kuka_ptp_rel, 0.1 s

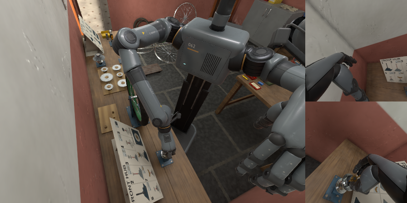R joints 96 33 -113 94 -122 22 -122, 486 67 168, 0 0 -100, 65 76 0, 27, tips 17 26 124, 25 68 124, 6 71 125, -13 40 67. L joints 78 76 -34 111 82 -99 50, 561 233 641, 0 0 -100, -100 0 0, 96, tips 17 13 122, 29 -106 123, 6 -107 125, -18 -107 121. Torso joints 804. Base. Camera 757 111 892, -53 -32 -79, -56 83 5

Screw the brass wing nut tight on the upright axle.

R: PTP_REL {A1 0.01, A2 -0.07, A3 -0.03, A4 -0.09, A5 0.10, A6 -0.03, A7 -0.06}
R: GRIP(22.5)
R: SET_thumb({thumb_x -0.1, thumb_y 1.3, thumb_z 0.0})
R: SET_index({index_x -0.1, index_y -1.5, index_z -0.1})
L: PTP_REL {A1 -0.04, A2 0.02, A3 0.00, A4 -0.05, A5 0.00, A6 0.05, A7 -0.06}
